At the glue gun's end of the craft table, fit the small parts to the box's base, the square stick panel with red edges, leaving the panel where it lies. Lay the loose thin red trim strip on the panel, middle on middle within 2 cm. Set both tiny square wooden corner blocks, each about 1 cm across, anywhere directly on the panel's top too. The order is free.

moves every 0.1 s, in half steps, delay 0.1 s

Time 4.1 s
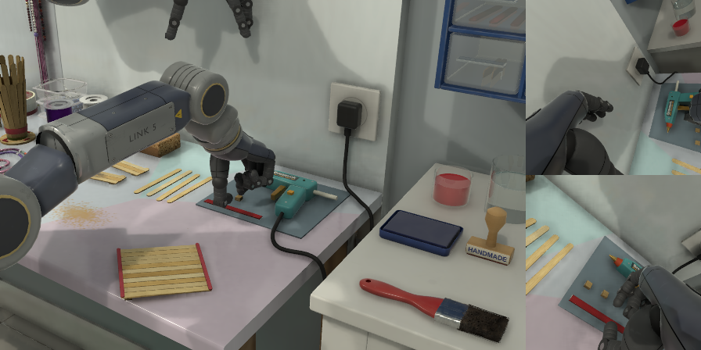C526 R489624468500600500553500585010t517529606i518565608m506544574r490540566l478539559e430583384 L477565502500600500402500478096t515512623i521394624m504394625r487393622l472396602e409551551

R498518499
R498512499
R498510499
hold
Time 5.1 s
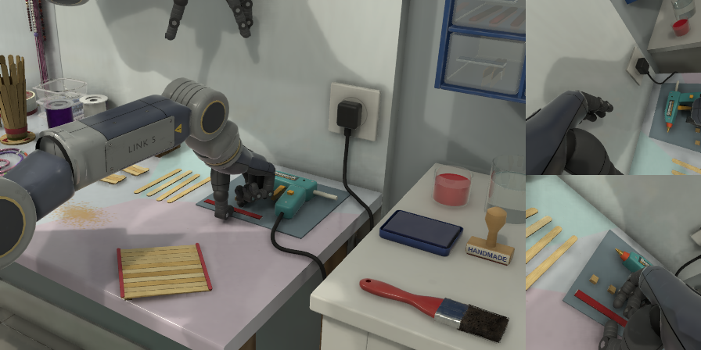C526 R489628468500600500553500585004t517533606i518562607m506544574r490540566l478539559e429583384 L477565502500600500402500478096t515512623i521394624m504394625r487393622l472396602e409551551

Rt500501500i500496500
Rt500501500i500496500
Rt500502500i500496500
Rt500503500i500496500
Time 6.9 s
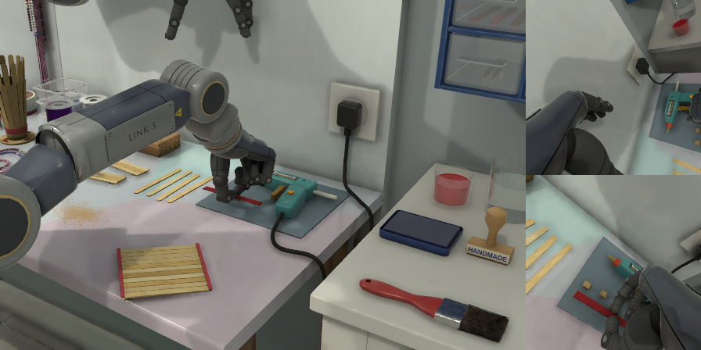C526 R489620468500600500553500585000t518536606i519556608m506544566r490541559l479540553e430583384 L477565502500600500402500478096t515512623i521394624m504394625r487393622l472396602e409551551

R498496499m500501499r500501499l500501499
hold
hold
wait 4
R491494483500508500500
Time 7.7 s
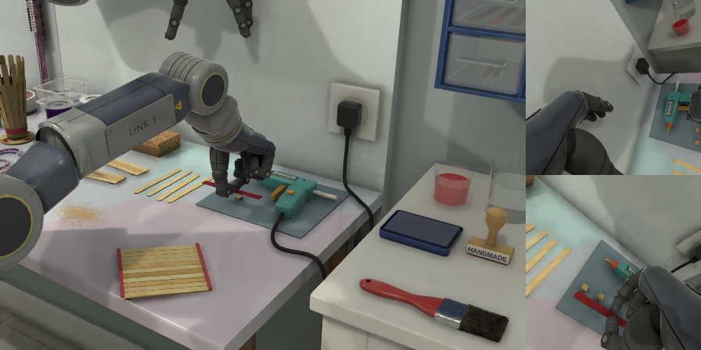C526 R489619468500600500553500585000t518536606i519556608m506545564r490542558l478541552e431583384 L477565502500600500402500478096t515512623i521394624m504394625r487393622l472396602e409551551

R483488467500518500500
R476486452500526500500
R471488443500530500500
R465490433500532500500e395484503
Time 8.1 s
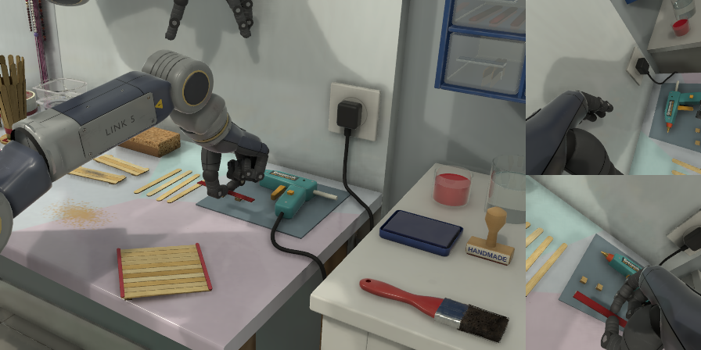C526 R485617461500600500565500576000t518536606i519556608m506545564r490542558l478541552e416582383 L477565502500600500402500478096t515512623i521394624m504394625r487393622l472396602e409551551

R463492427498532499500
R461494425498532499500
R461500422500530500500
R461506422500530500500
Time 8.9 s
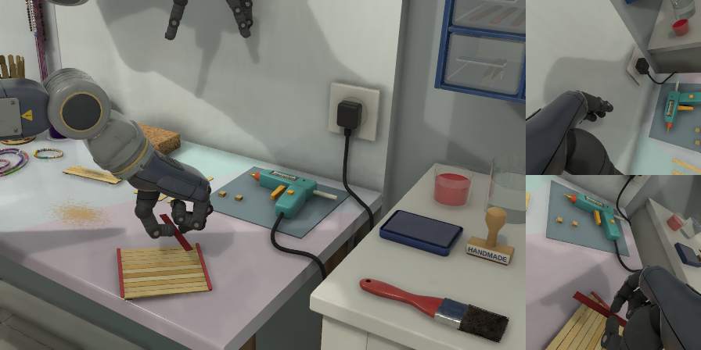C526 R470619430500600500593500537000t518536606i519556608m506545564r490542558l478541552e374563386 L477565502500600500402500478096t515512623i521394624m504394625r487393622l472396602e409551551

R487530475500522500500
R493524487500512500500
R496520492
R498514496
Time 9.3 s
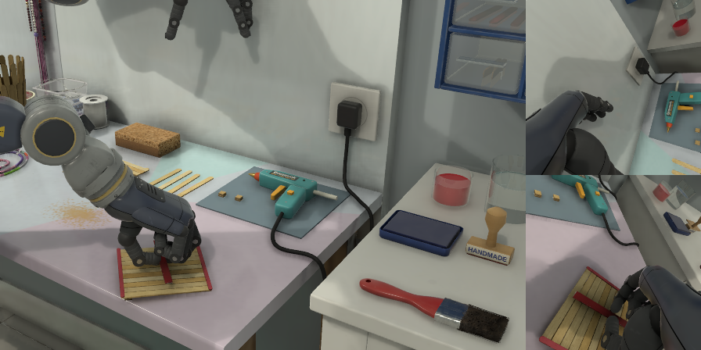C526 R467625425500600500597500525000t518536606i519556608m506545564r490542558l478541552e371559389 L477565502500600500402500478096t515512623i521394624m504394625r487393622l472396602e409551551

R498510499498500499500
hold
hold
hold
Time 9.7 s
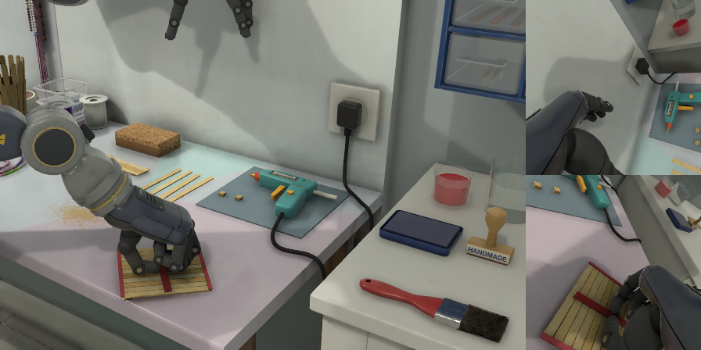C526 R467627425500600500597500525000t518536606i519556608m506545564r490542558l478541552e371559390 L477565502500600500402500478096t515512623i521394624m504394625r487393622l472396602e409551551

R498498499t500502499i500498499
Rt500499500i500499500
R498496499t500498500i500502500
R498496499t500497501i500503500
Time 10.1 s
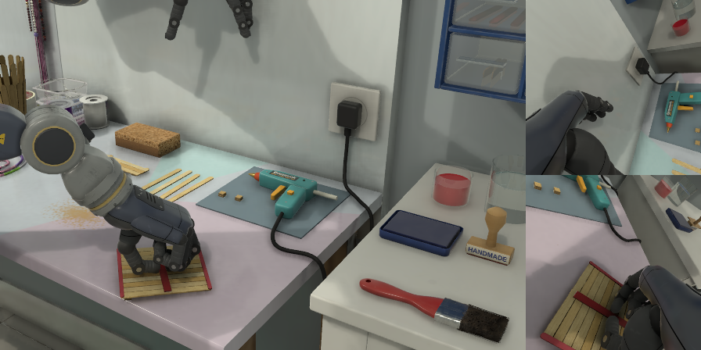C526 R467627425500600500597500525000t518535606i519556608m506545564r490542558l478541552e371559390 L477565502500600500402500478096t515512623i521394624m504394625r487393622l472396602e409551551

R500492497t500494500i499508500m500500502r500500501l500499501
R500488500t500495501i499508500m500499505r500499504l500499504
R504476508500490500500t500496500m500500506
R508468519500478500500m500500506r500500504l500500503
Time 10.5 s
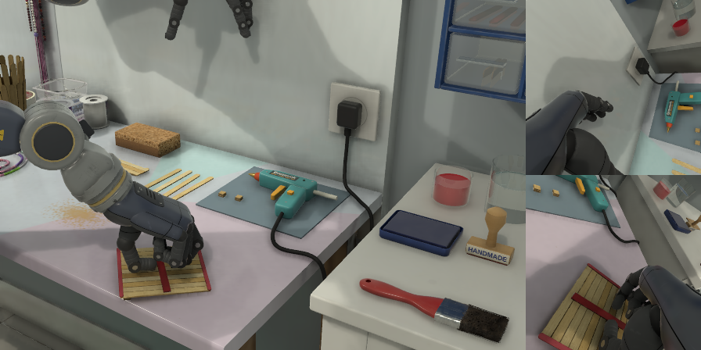C526 R467625425500600500597500525009t518530607i518564608m506544568r490541560l478540554e371560389 L477565502500600500402500478096t515512623i521394624m504394625r487393622l472396602e409551551

R517466538502470501500m500500505r499500503
R526470558502466501500l500500502
R533478575500464500500r500500502
R537486586500464500500r500500502
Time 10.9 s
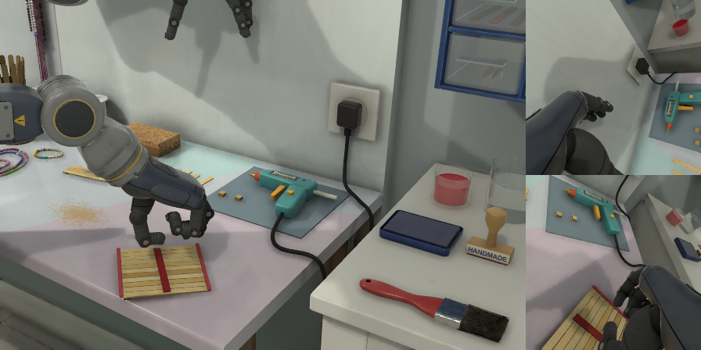C526 R473618438500600500587500550011t518529606i518565608m506544574r490541564l478540557e385571384 L477565502500600500402500478096t515512623i521394624m504394625r487393622l472396602e409551551

R538492589500466500500l501500501
R538496589502466501500r500499501
R538502589503464500500l501499501
R538504589503464500500
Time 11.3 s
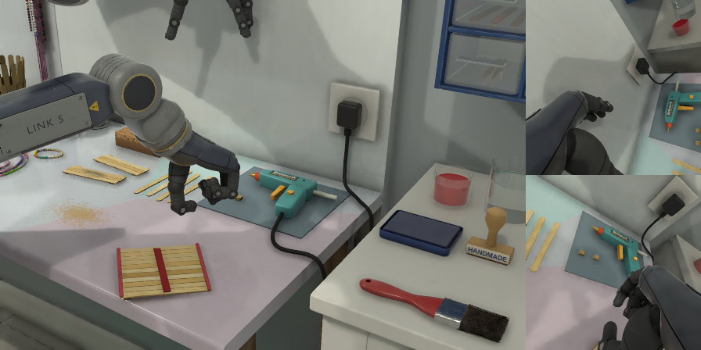C526 R480617455500600499573501568011t518529606i518565608m506544574r490540566l479540558e412582383 L477565502500600500402500478096t515512623i521394624m504394625r487393622l472396602e409551551

R536506585503464500500
R532510577503466500500l500499501
R525510559503470500500
R518506542503476500500
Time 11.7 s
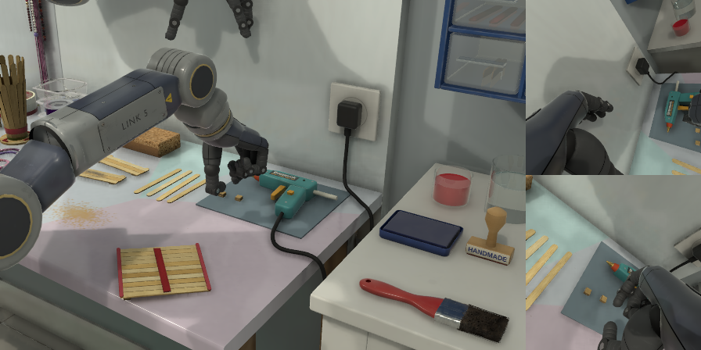C526 R488619473500600499552501585011t518529606i518565608m506544574r490540566l479539559e438582385 L477565502500600500402500478096t515512623i521394624m504394625r487393622l472396602e409551551

R509502522503486500500
R501500506
hold
hold
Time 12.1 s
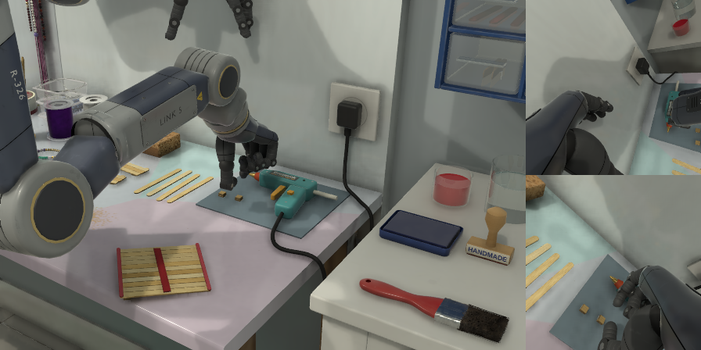C526 R490620477500600500544500590011t518529606i518565608m506544574r490540566l479539560e442581386 L477565502500600500402500478096t515512623i521394624m504394625r487393622l472396602e409551551

R500510500500500500500
R500522500
R498526499
R498526496500502500500
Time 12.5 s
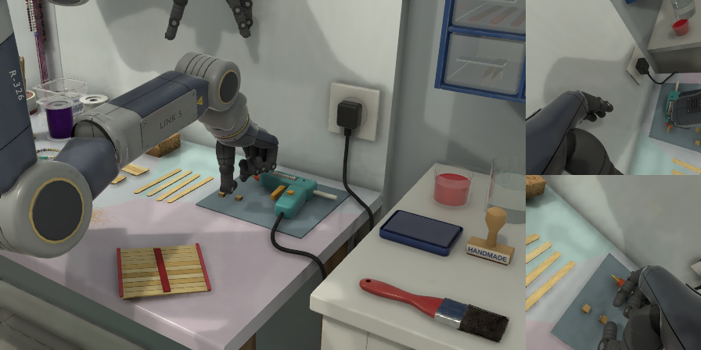C526 R490623477500600500544500590011t518529606i518565608m506544574r490540566l479539560e442581386 L477565502500600500402500478096t515512623i521394624m504394625r487393622l472396602e409551551

R500522497
R498516499
R498510499
R498506499
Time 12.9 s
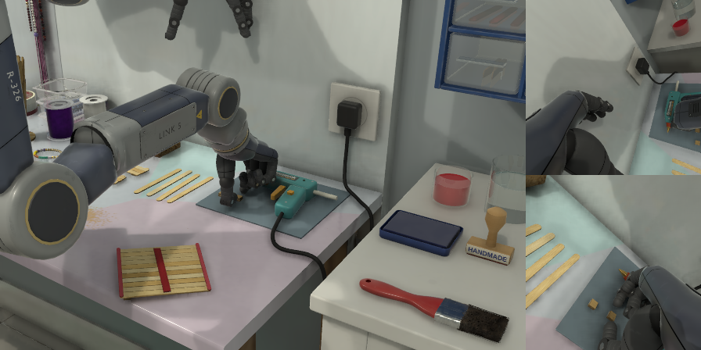C526 R490627477500600500545500589011t518529606i518565608m506544574r490540566l479539560e441582386 L477565502500600500402500478096t515512623i521394624m504394625r487393622l472396602e409551551

R498502499
hold
Ri499500500
hold
Rt500504500i500496501
R500500497t500505500
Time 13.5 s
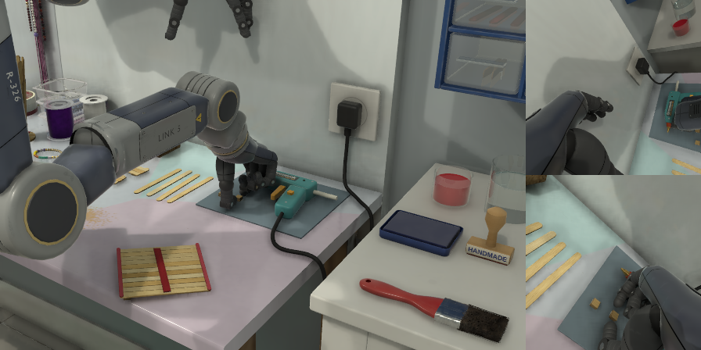C526 R490628477500600500545500589008t518530606i518564608m506544574r490540566l479539560e441582386 L477565502500600500402500478096t515512623i521394624m504394625r487393622l472396602e409551551

Ri501495500
Ri501495500
Ri501495500
Rt500501500i500495500
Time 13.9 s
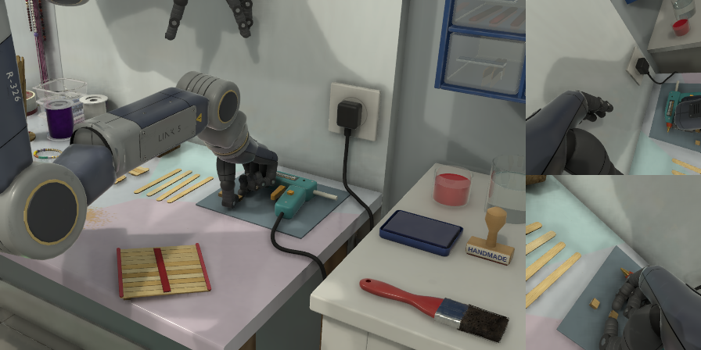C526 R490628477500600500545500589002t518534606i519559608m506544574r490540566l479539560e441582386 L477565502500600500402500478096t515512623i521394624m504394625r487393622l472396602e409551551

Rt500502500i500495500
Rt500503500i500495500
Rt500499500i500499500
Rt500501498i500498498m500500499r500500499l500501499
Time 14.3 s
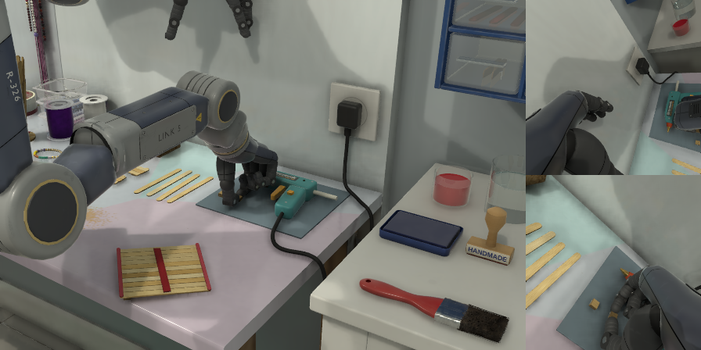C526 R490627477500600500545500589000t518535607i518556608m506544574r490540566l479539560e441582386 L477565502500600500402500478096t515512623i521394624m504394625r487393622l472396602e409551551

Rt500502498m500500497r500500497l501500497
R498494499t500504498i500497498
R498484499i500497499m500500497r500500497l501500497
R500476500t500503499m500500497r500500497
